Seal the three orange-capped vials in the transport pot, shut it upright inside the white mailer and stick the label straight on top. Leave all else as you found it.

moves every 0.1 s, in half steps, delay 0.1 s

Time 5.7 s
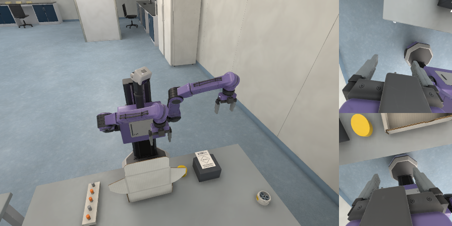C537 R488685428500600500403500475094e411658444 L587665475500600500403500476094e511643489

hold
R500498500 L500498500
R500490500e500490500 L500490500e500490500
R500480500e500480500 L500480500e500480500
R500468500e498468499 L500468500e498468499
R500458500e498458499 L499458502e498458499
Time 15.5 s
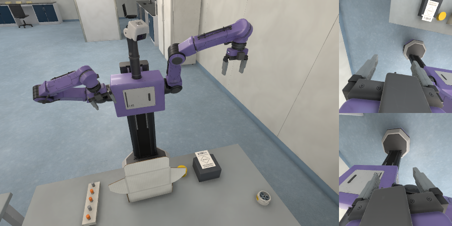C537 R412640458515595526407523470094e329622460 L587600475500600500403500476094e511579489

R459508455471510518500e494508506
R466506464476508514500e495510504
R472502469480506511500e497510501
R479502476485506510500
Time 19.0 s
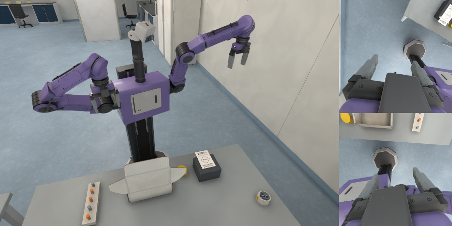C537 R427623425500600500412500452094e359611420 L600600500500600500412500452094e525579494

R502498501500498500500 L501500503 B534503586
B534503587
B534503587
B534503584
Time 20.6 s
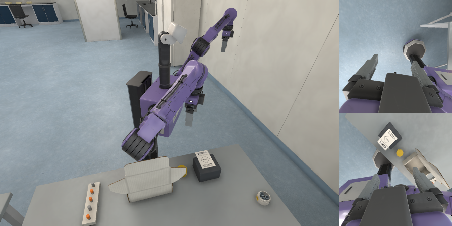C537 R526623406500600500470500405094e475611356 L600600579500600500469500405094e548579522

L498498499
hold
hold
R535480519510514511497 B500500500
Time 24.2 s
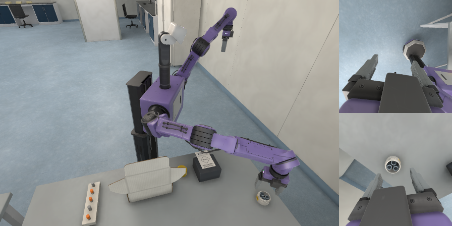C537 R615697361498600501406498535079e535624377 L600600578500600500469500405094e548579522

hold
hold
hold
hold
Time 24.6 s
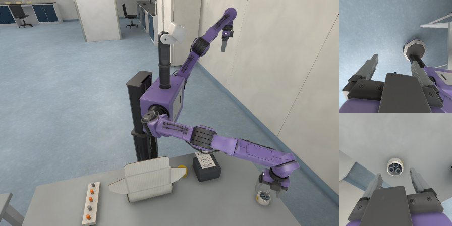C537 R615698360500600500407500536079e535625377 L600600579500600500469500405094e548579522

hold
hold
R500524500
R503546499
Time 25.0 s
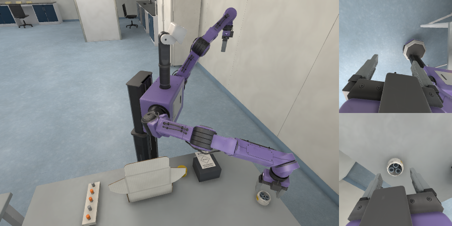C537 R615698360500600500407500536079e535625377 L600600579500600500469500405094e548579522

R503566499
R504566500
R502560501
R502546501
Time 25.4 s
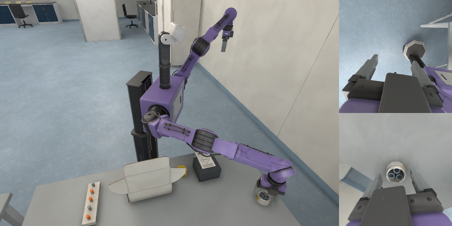C537 R616709360499600500407499536079e537629377 L600600579500600500469500405094e548579522

R500528500
hold
hold
hold
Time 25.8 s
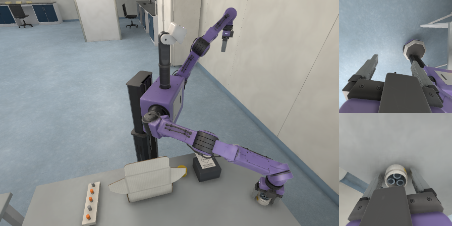C537 R616714360499600500407500536079e538633378 L600600579500600500469500405094e548579522

R500498500500500500471
hold
hold
hold
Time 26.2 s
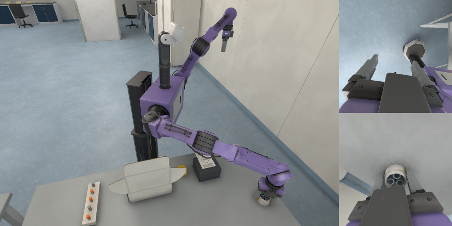C537 R616714360499600500407499536057e538633378 L600600579500600500469500405094e548579522

R500494500
R500470500500500500493
R500440500e486472492
R500416500
R499406502
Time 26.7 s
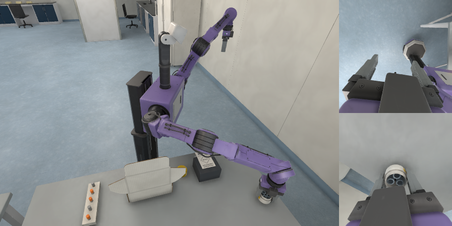C537 R616708360500600500407500536057e537630377 L601600579500600500469500405094e548579522

R500400500500500500500
R500396500
R500392500
R499398502
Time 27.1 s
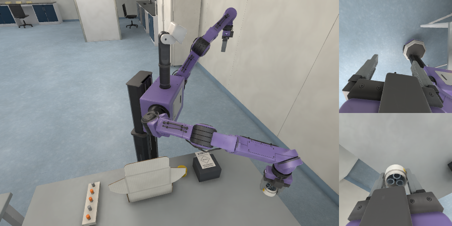C537 R616693360500600500407500536057e535623377 L600600579500600500469500405094e549578522

R499428502
R499464502
R500492500
hold
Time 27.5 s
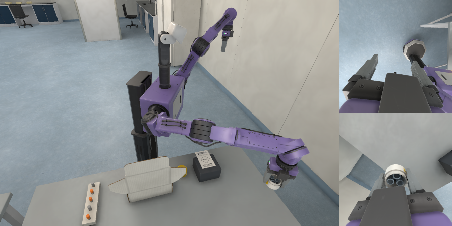C537 R616679361500600500407500536057e534617379 L600600579500600500469500405094e549578522

hold
hold
B498500494
B495500485
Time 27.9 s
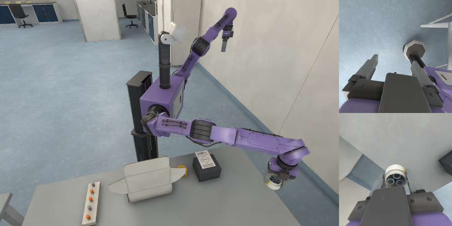C537 R616679360500600500407500536057e534617379 L600600579500600500469500405094e549578522

B491500472
R496498495 L498496496 B487500461
B483501450
R495498497 L498498496 B480501441
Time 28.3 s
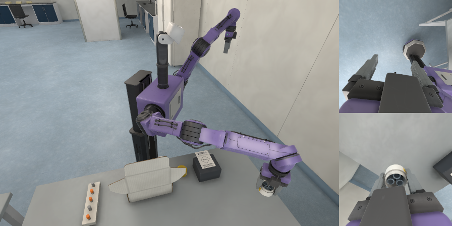C537 R601679351499600500410500544057e524618377 L604600570500600500461500408094e548578518

B477501433
L498500499 B475502427
R497498501 B473502421
R497498498 B472502417
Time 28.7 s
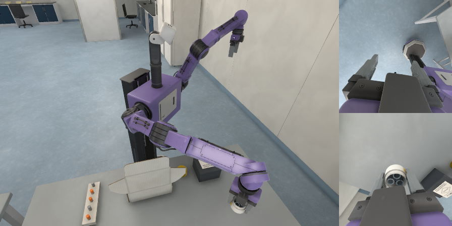C537 R564679334499600500420500560057e495617375 L610600548500600500444500417094e544578509

L498498499 B471502417
B471502415
B471502417
B473502419
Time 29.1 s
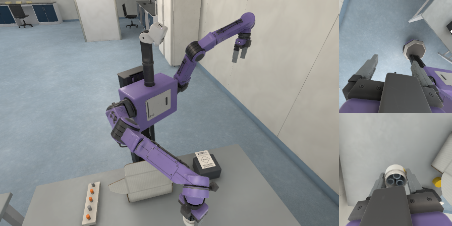C537 R515679324500600500437500577057e458617379 L610600521500600500426500432094e538578499

B474502424
B477502430
R502500501 B479501439
L502502504 B482501448
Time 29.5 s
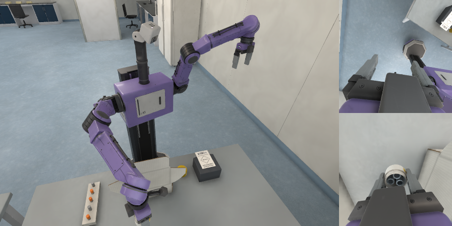C537 R471679325500600500454500589057e426617392 L605600498500600500414500449094e530578491

R503500502 B485501458
R503498502 L502502504 B489501467
R504500500 B493501479
Re498506499 L502500501
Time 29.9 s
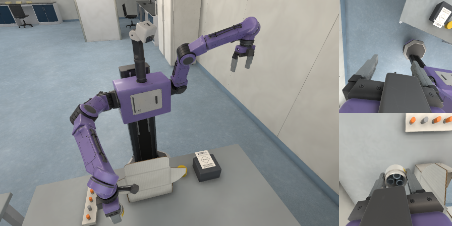C537 R448679330500600500465500594057e409617402 L601600487500600500409500459094e524578487

R505500499
hold
hold
L499500502
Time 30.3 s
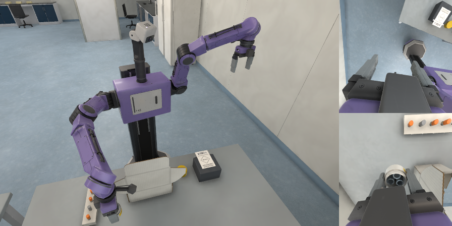C537 R448679330500600500465500594057e407618403 L601600486500600500408500460094e524578487

R499500502
hold
hold
hold
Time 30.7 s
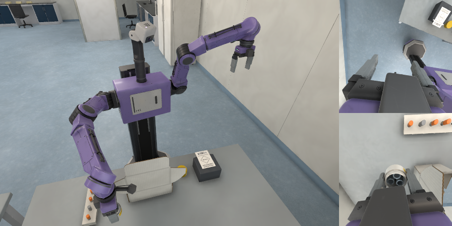C537 R447679330500600500465500594057e407618403 L601600486500600500408500460094e524578487

hold
hold
R461512514500486500500 B500500500
R423526529500474500500
R392536541500464500500
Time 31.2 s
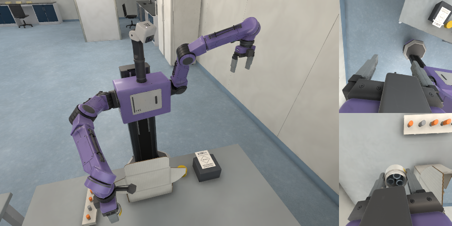C537 R446679330499600500464500593057e406618403 L601600486500600500408500460094e524578487

R387536547501460498500
R387536547501460498500e376504529
R390538544502460501500e383516533
R390538544502460501500e388528536
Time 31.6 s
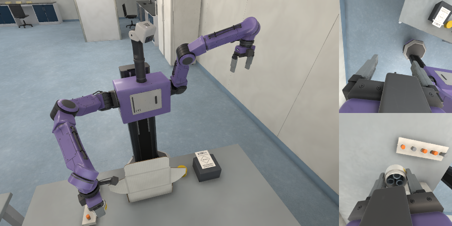C537 R427685338500600500443501582057e383614408 L600600486500600500408500460094e524578487

R389538543502460501500
R386538544502460501500
R387538542500462500500
R389538543500460500500
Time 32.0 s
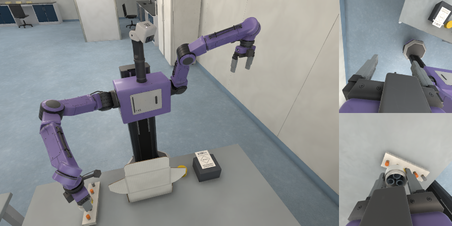C537 R408692345500600500425500566057e364619415 L601600486500600500408500460094e524578487

R391538543500462500500
R402546540502466501500
R419554531501472503500
R447564520501482503500
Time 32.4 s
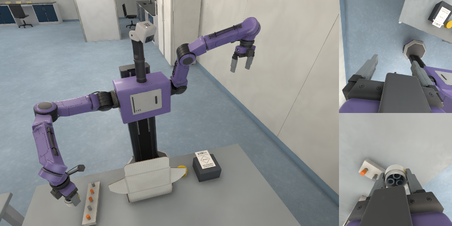C537 R389699353501600499412501547057e349629426 L601600486500600500408500460094e524578487

R476566509
R494558503
R500542500
R500524500
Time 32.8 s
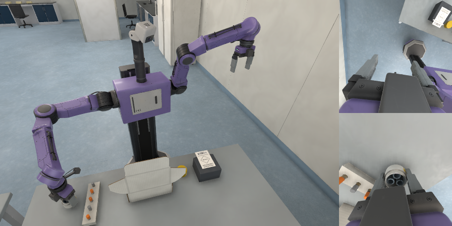C537 R382711355500600500408500540057e346634428 L601600486500600500408500460094e524578487

hold
hold
hold
hold
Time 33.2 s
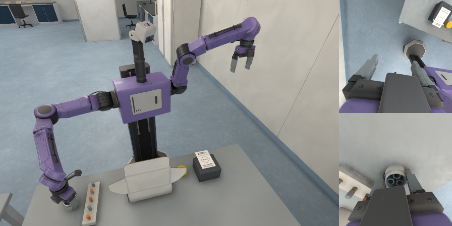C537 R382714355500600500408500540057e346634427 L601600486500600500408500460094e524578487

R500498500500500500521
hold
hold
R500500500
R500482500e495508504
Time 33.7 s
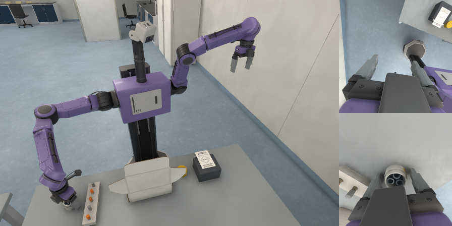C537 R382713355500600500408500540078e346634427 L601600486500600500408500460094e524578487

R500448500
R506418501500498500482
R518404501500496500500
R545422506500492500460
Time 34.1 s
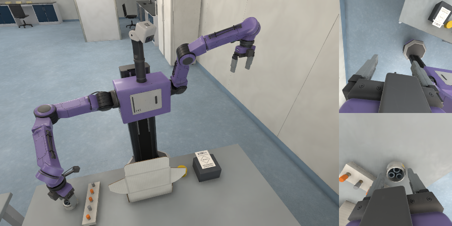C537 R383704355500600500408500539060e345635429 L601600486500600500408500460094e524578487

R581454508500486500500
R610486511502482501500
R625502513502478501500
R604506513500482500500
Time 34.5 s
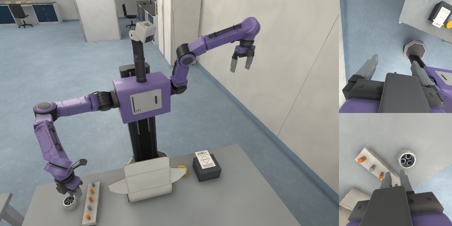C537 R397696357500600500405500532026e348629426 L601600486500600500408500460094e524578487

R564504510501488498500
hold
hold
R498500499
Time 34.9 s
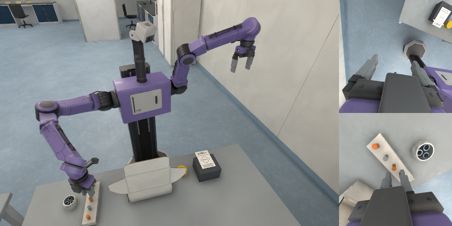C537 R408697358500600500403500525026e355624421 L601600486500600500408500460094e524578487

hold
hold
hold
R500500500
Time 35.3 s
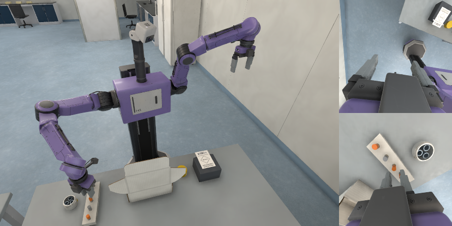C537 R408697358500600500403500525026e355624421 L601600486500600500408500460094e524578487

hold
hold
hold
R503518499e500512496
R504536498
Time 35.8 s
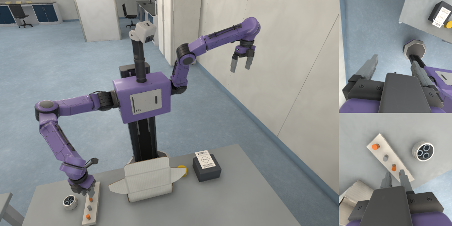C537 R408697358500600500403500525026e355624421 L601600486500600500408500460094e524578487

R503548499
R501542498
R502528501
hold
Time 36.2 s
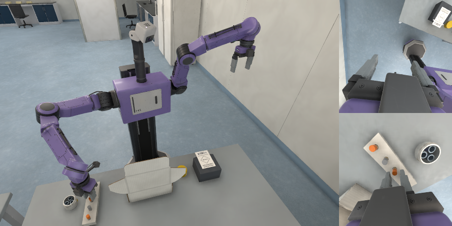C537 R408704358500600501403500525026e356626419 L601600486500600500408500460094e524578487

hold
hold
R498500499500500500483
hold
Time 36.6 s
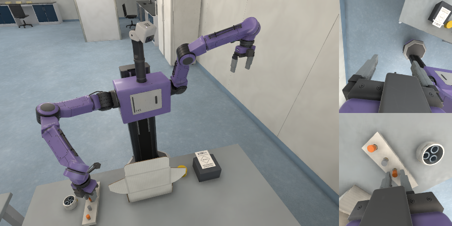C537 R408705358500600500403500525026e356626419 L601600486500600500408500460094e524578487

hold
hold
R500494500
R500466500499500502496
R498434499
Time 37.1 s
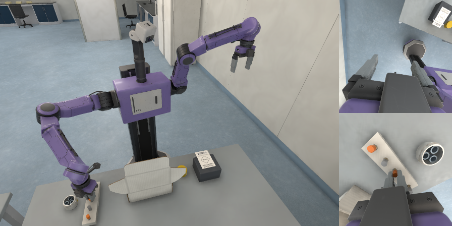C537 R408705358500600501403500525013e356626419 L601600486500600500408500460094e524578487

R491412499
R475412499
R443438494e467514529
R411468489e456536535
